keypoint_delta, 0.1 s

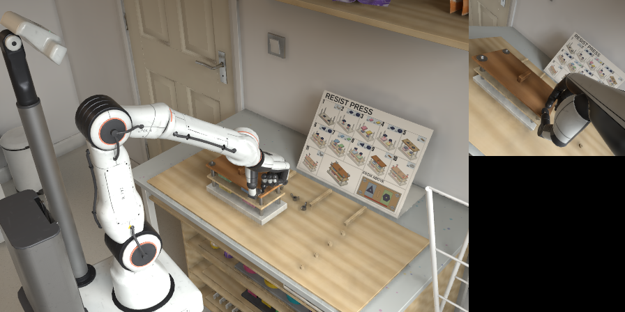R 28 1062 1367, -4 100 3, 59 0 81, 5, tips 24 46 155, 26 83 157, 9 62 99, -14 58 88, -30 57 80. Base. Camera 1185, -3 56 83, 100 5 0

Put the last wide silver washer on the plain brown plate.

R501498499497499497503499505t500496500i499504500m500500500r500500500l500500500 B500500500
